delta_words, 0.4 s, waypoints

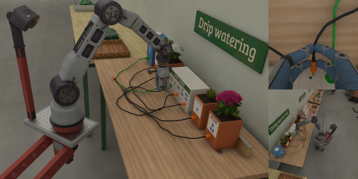R 189 723 1368, 6 100 3, -29 -1 96, 0, tips 18 -4 147, 18 9 148, -18 13 145, -18 -12 146. Base. Camera 777, 2 47 88, 100 -4 0

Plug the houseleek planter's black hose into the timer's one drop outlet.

R right 8 down 10 near 4 tipaway 0t500533477i500455465m500460472r500541472
